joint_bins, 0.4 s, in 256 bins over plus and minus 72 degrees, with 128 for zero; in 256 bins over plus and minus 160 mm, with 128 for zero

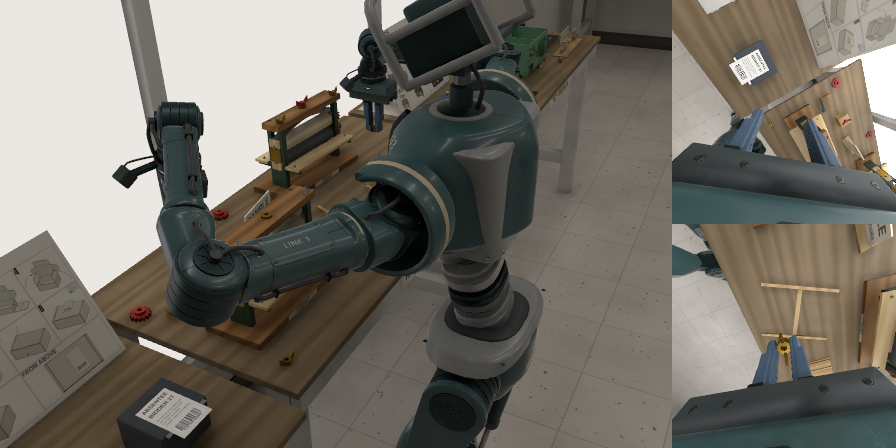R joints 85 77 -76 103 -90 100 -59, 415 -416 292, 0 -1 -100, 100 -8 0, 17. L joints 119 74 -94 120 99 -97 -83, 395 318 394, 24 0 -97, 75 -64 19, 58. Torso joints 477. Base. Camera -362 1021 986, 46 -73 -51, -86 -51 -5

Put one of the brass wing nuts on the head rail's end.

130 111 127 136 129 129 86 0 128 128 128 128 128 128 128 134 128 128 128 128
